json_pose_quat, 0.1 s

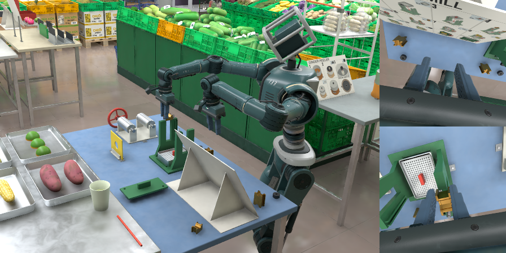R 606 -89 1078, 1 0 -100, 50 -87 0, 24. L 394 264 1161, -14 -9 -99, 52 -86 0, 42. Base. Camera 575 1845 1861, -5 -92 -40, -100 4 3
{"right": {"position": [0.606, -0.089, 1.078], "rotation": [0.001, -0.966, -0.259, -0.006], "gripper": 0.024}, "left": {"position": [0.394, 0.264, 1.161], "rotation": [0.023, 0.960, 0.267, -0.081], "gripper": 0.042}, "base": [0.000, 0.000, 0.000]}

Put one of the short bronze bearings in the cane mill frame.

{"right": {"position": [0.604, -0.087, 1.074], "rotation": [0.001, -0.966, -0.259, -0.005], "gripper": 0.001}}
